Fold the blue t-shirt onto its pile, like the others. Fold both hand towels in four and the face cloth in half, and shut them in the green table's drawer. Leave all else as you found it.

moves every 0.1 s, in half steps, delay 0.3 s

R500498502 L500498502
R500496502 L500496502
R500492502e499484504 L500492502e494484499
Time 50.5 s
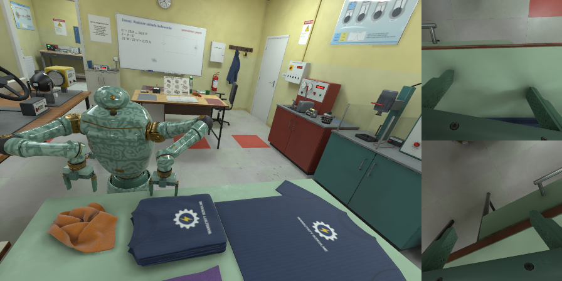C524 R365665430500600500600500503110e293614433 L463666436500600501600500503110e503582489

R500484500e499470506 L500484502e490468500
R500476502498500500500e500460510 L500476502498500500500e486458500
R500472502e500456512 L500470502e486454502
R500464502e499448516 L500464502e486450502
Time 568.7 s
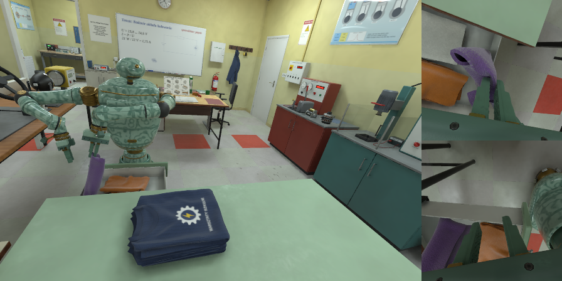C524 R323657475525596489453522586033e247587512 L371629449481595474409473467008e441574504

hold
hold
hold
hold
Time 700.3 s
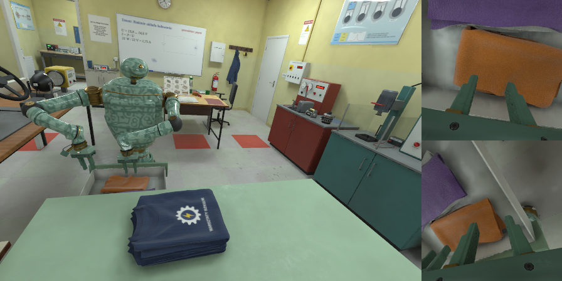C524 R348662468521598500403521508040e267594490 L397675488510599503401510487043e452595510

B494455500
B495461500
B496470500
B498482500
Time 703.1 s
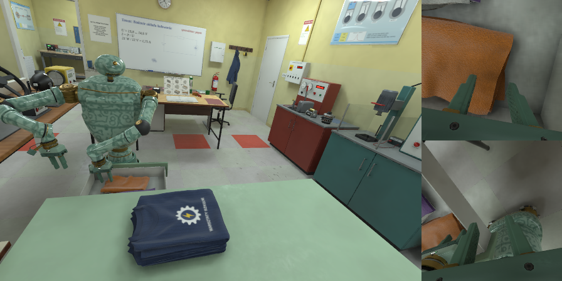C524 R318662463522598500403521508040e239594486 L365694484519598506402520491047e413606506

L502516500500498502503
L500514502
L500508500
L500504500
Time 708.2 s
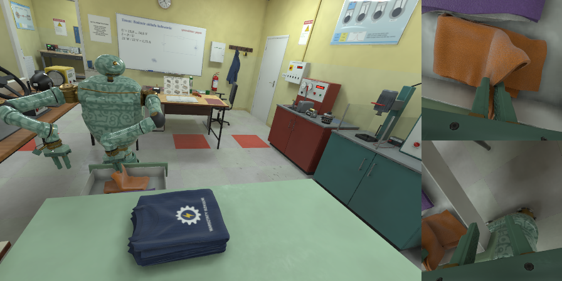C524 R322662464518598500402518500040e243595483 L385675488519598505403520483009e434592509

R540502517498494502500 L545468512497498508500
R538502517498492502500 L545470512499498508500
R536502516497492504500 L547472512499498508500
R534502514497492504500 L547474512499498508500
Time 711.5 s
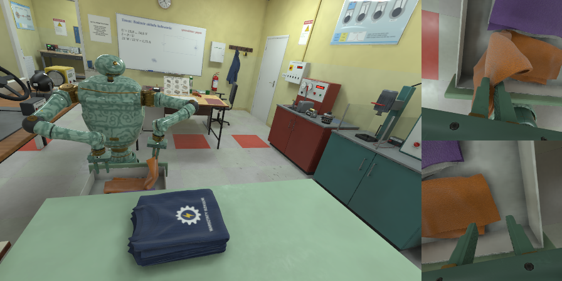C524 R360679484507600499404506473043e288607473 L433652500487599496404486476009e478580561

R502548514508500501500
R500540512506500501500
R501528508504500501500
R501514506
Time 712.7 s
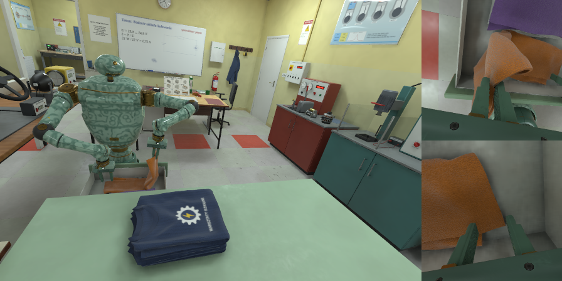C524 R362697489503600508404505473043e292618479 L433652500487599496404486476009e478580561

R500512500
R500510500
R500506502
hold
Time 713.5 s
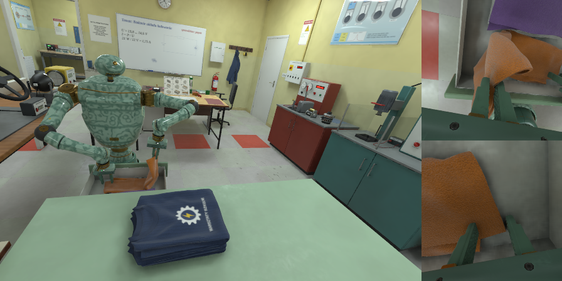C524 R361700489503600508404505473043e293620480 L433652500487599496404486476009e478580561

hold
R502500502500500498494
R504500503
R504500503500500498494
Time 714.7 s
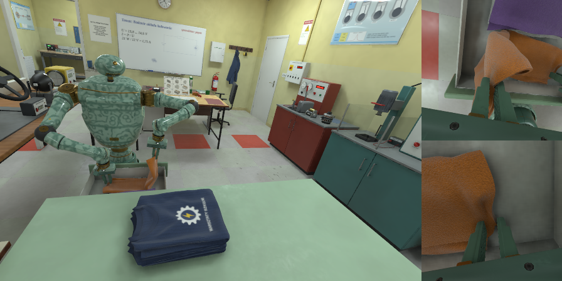C524 R363701489506599509404508473017e292620480 L433652500487599496404486476009e478580561

R504500503501500496500
R504500503503500496497
hold
R504500501
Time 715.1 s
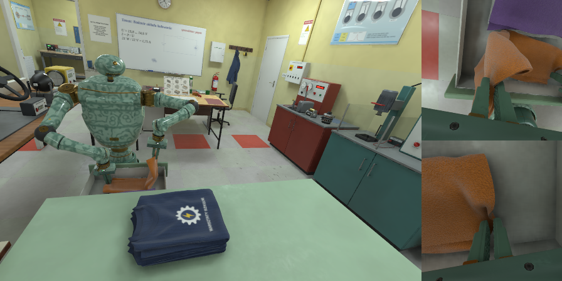C524 R363700489508599509404510473007e292621480 L433652500487599496404486476009e478580561

R504500503500500498500
R504498503
hold
hold
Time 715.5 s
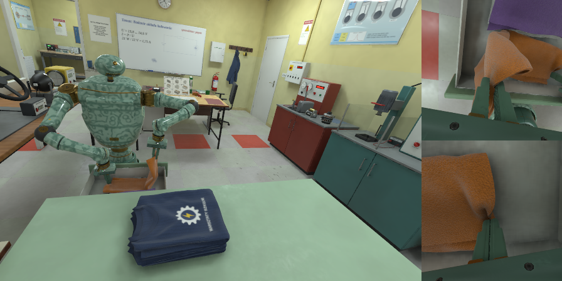C524 R364700490509599510404512473000e292621481 L433652500487599496404486476009e478580561

R500500500
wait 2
R496500499500500502513
R490500498497500504527
R488500498497500504500
R490498498499500504511
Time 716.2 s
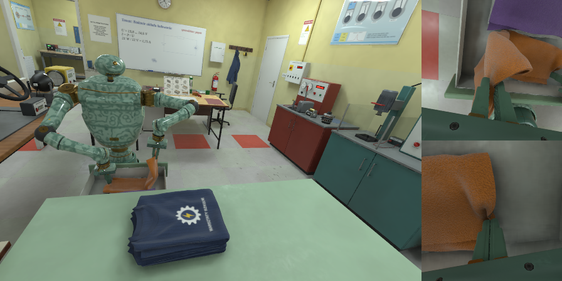C524 R364700490509599510404511473008e292621481 L433652500487599496404486476009e478580561

R492498499499500504500
R496498499499500504500
R498496500
R498494500
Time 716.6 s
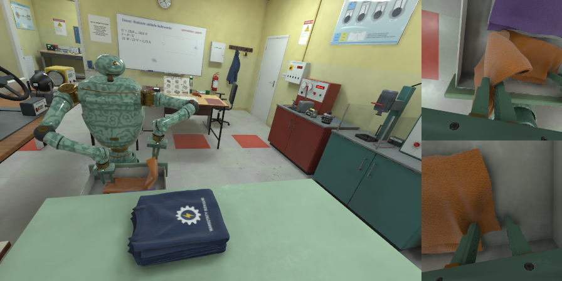C524 R362700489507599509404509473038e291621480 L433652500487599496404486476009e478580561

R498494502
R500494502
R500492500
R500490500
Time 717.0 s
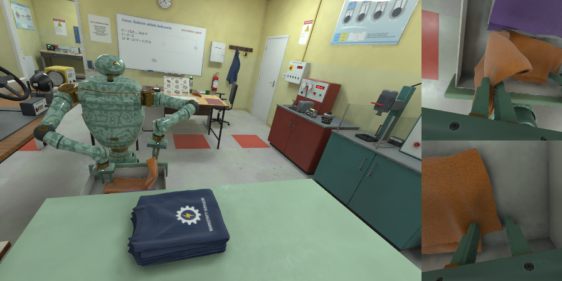C524 R362700489505599509404508473038e292620480 L433652500487599496404486476009e478580561

R500488502
R500488502
hold
hold
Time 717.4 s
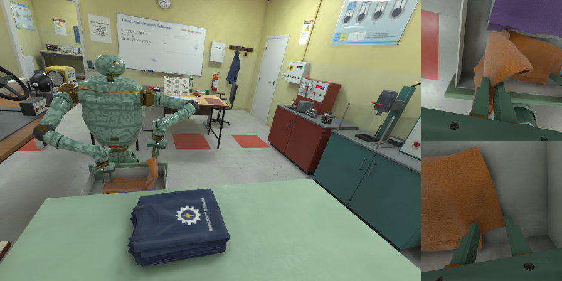C524 R362698489505599509404508473038e291619479 L433652500487599496404486476009e478580561

hold
R496500497
R494500497498500498497
R493502495
R493504495499500496500
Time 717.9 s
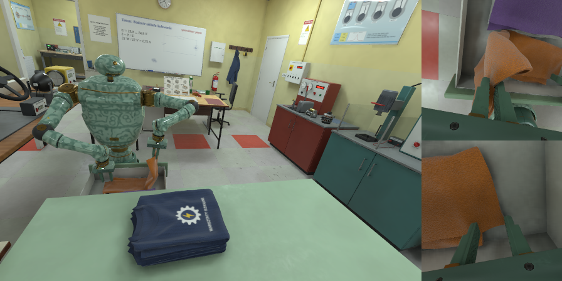C524 R362697489505599509404508473038e291618479 L433652500487599496404486476009e478580561

R495504495499500496500
R496506499
R498508500500500498500
R498510500500500498497
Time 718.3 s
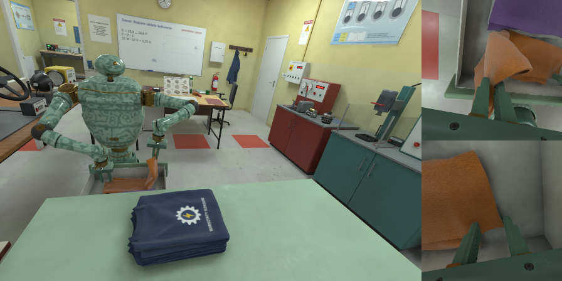C524 R361697488507599508404509473035e289619479 L433652500487599496404486476009e478580561

R498510500
R500510500
R500510500
R500508502
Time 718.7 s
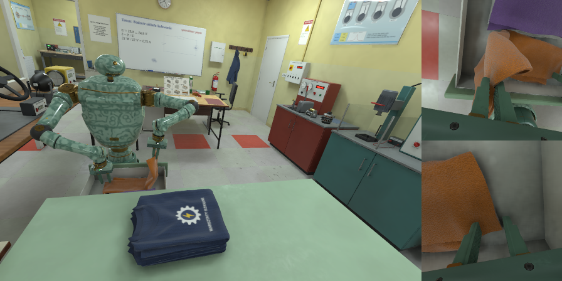C524 R360699488509599508404511473032e288620479 L433652500487599496404486476009e478580561

hold
hold
hold
R500502500
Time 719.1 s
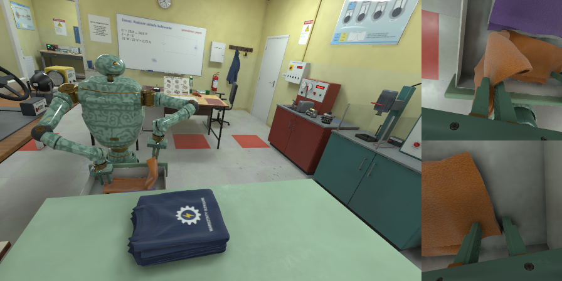C524 R360701488509599508404511473032e288621480 L433652500487599496404486476009e478580561

hold
R500504500
hold
R500506500
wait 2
R500506500500500498497
R502504500500500498494
R506504503501500496500
R508504503501498496494
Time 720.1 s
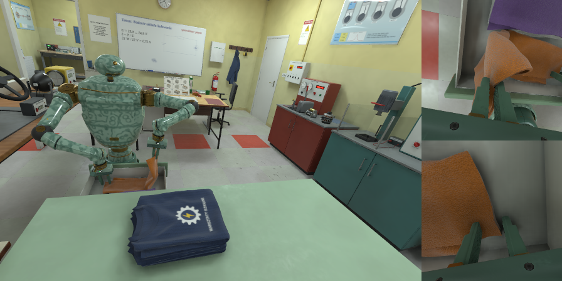C524 R360701488509599508404511473032e288621480 L433652500487599496404486476009e478580561

R506504503501498496500
R506504503501500496496
R506504503503500494500
R506504503503500494496
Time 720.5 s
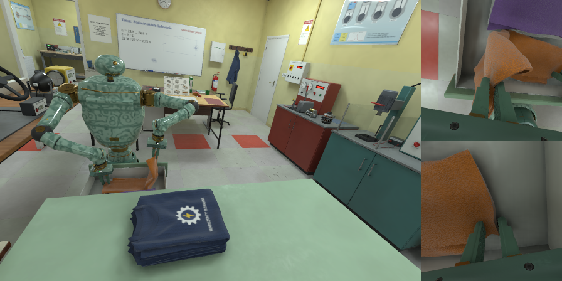C524 R360701488510599508404512473021e288621480 L433652500487599496404486476009e478580561

R506504503
R506504503501500496496
R508504503
R506504503501500496497
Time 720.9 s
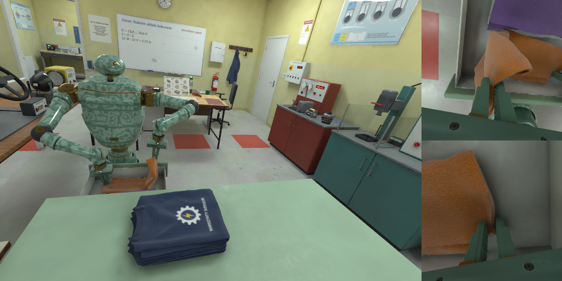C524 R361701488513599509405515473014e287622481 L433652500487599496404486476009e478580561

R508504503501498496500
R504502503501500496497
R504504503503500496500
R504504503
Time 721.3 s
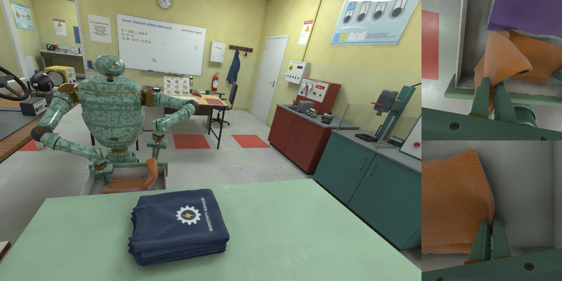C524 R362701488515598509405517474005e287622481 L433652500487599496404486476009e478580561

R504502503501500496500
R504502503501500496500
hold
hold
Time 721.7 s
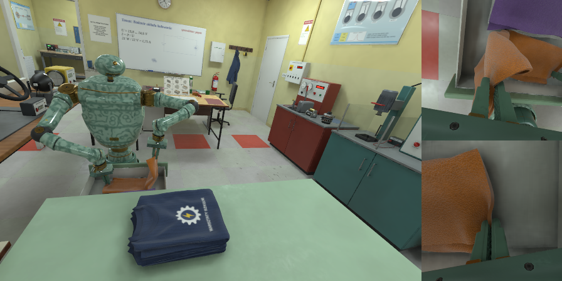C524 R363701488517598510406519473003e286623481 L433652500487599496404486476009e478580561

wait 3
R502496502502500500500 L500498500
R502490502 L502496500
R505482505504498501500 L502494500
R505476505506498501500 L504492503
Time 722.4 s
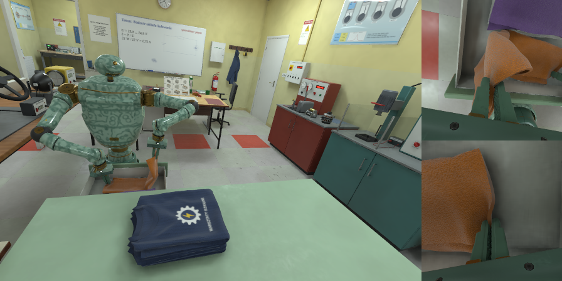C524 R363701489519598511406521473003e285623482 L433652500487599496404486476009e478580561

R507476507506498501500 L504490503
R509480508506498501500 L504490503
R514484511510498502500 L504488503
R516488515512498500500 L506486503
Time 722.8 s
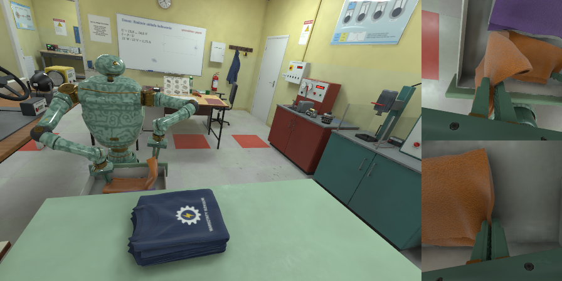C524 R364698489518597513406521473002e286622481 L433651500487599496404486476009e478580561

R517490517514498498500 L508484503
R519492521514496498500 L508482503
R521496522514496498500 L507482505
R519500521514496498500 L507482505
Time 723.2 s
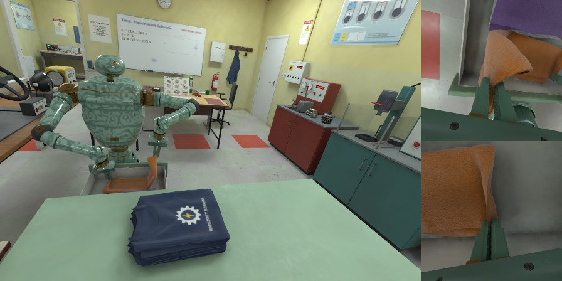C524 R367695491517597520406522473002e289621480 L434648500487599496404486476009e479579563

R513502517514498498500 L505486505
R508504512511498498500 L504488503
R505502507
hold
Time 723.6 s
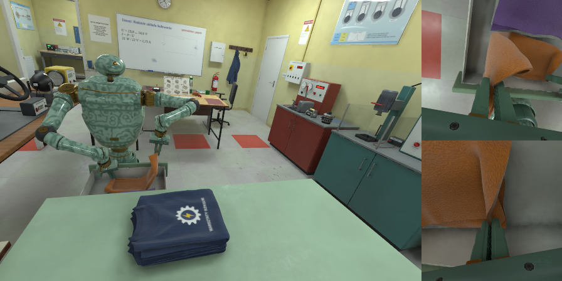C524 R371694496517594531407525473002e293622481 L436645501487599496404486476009e479578565

R500500502500500498500
hold
hold
R500498500
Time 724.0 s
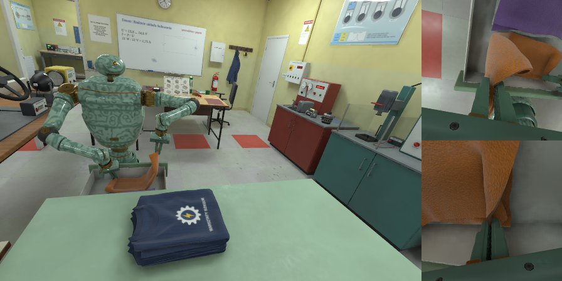C524 R372695497517592535407527474002e294623482 L437643501487599496404486476009e479578565

R500496500 L502496502
R500496500500500498500 L504492503
R498494502501500496500 L508490503500500502500
R498492502501500496500 L509488506
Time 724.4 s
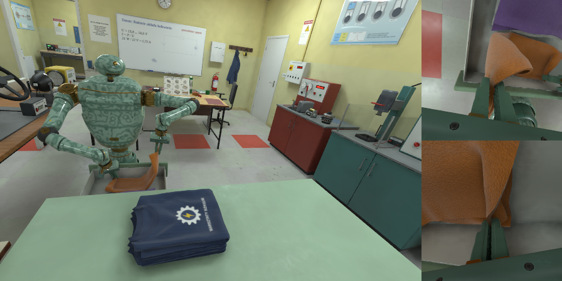C524 R372695497518592535408528474002e294623482 L437643501487599496404486476009e479578565

R498490500501500494500 L509486506500500502500
R498490500503500494500 L510486504500500502500
R498492502503500494500 L511486504500500502500
R498492502 L511486504500500502500
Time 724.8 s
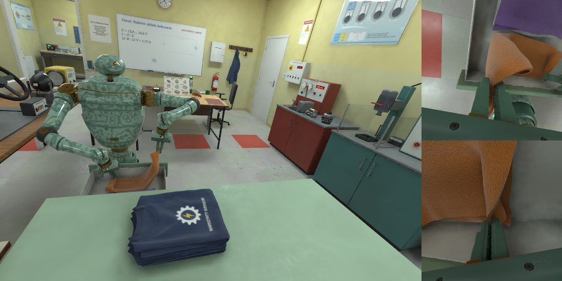C524 R372693497520591536408530474002e292623482 L438641502486599496404485476009e480577567

R498492502501500496500 L508488503500500502500
R498494500 L504492503500500502500
L502496502
hold
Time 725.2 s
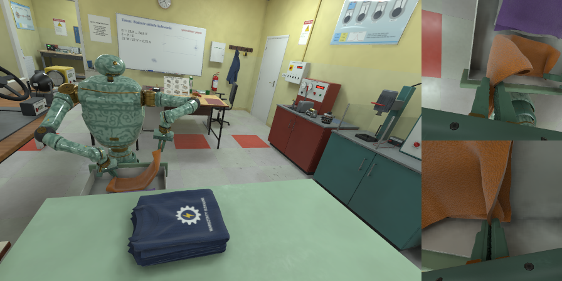C524 R371692497523590537409533474002e290623482 L441639502484599496404484476009e480577570

hold
hold
R500498502500500498500 L504498503
R500496502 L508498503498500502500
R500496502500500498500 L511498506497500504500
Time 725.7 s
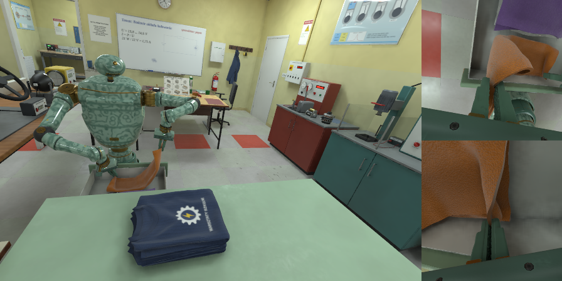C524 R371691497523590537409534474002e289623482 L441638503483599496404483477009e480577571

R502494500500500498500 L513498506499500504500
R502494500 L513500506499500504500
R500494500501500496500 L513500506499500506500
R500494502 L515498507
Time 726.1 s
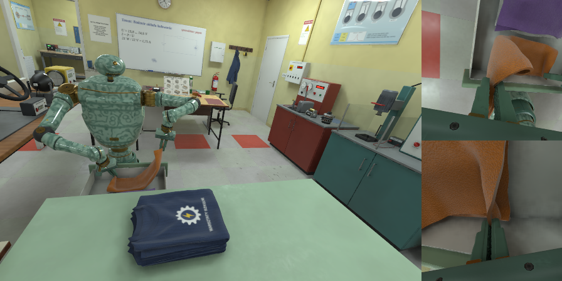C524 R371691497524590537410535475002e289623482 L443638503482598494405481477009e480577573

R502496502501500496500 L515498507499500504500
R502496502 L515498507499500504500
R500496502500500498500 L515498507499498506500
R500494500500500498500 L515498507
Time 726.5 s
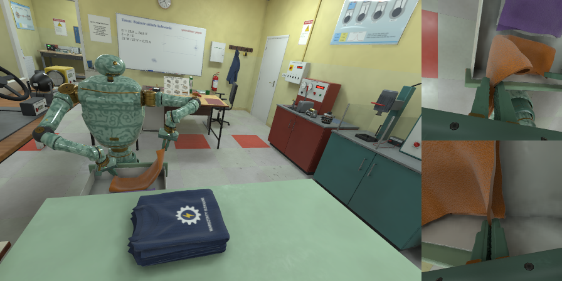C524 R372690497526589537410537475002e288623482 L446638504479598494405478477009e480578576

R500494500503500496500 L515500507497500504500
R500494500 L513500506497500506500
R500496502500500498500 L515498507499500506500
R502494502500500498500 L515498507499500504500
